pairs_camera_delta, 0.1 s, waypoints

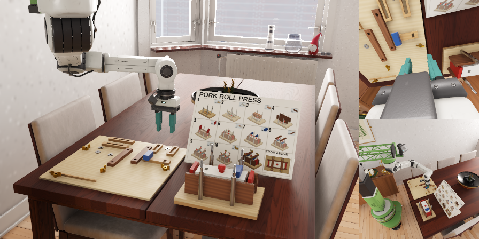R -52 33 1457, -2 94 34, 95 12 -30, 42. Base. Camera 694, 2 -94 -33

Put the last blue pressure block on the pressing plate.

position x=-62 y=+21 z=+68 rotation rx=+0.2 ry=+0.2 rz=+0.1 | base forward=+0 left=+0 turn_left=+0.0
